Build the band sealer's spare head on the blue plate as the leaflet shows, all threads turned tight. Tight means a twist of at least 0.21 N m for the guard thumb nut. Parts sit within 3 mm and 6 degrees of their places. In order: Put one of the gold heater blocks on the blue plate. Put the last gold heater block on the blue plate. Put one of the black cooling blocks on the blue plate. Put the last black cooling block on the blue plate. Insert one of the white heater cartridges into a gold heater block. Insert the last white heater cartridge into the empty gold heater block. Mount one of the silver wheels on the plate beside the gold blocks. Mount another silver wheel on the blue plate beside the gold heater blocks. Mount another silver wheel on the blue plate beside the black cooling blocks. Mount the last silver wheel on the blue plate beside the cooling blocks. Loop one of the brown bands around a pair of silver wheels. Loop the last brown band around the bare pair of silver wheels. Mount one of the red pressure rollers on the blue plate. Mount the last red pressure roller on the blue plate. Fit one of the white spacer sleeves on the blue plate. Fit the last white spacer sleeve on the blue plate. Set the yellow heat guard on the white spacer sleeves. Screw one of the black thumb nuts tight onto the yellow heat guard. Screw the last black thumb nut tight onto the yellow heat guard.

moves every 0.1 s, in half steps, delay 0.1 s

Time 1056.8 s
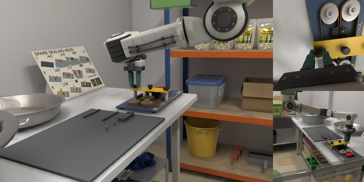C513 R498570565500600500587500450027e489516483

R500500500500618500500e497486501
R500500500500618500500
R500500500500618500500
R500500500500620500500e498492499
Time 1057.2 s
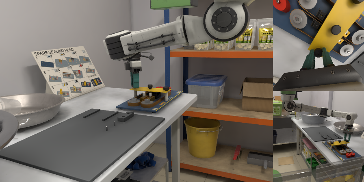C513 R498570566500600500517500401027e489513483

R500500500500620500500
R500500500500618500500e498490499
R500500500500618500500
R500500500500620500500e498488499
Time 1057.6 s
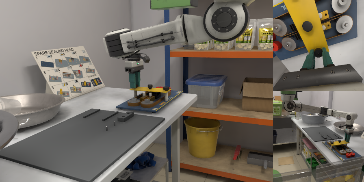C513 R498570566500600500434500425027e488512484

R500500500500620500500
R500500500500620500500
R500500500500620500500e499494497
R500500500502618501500
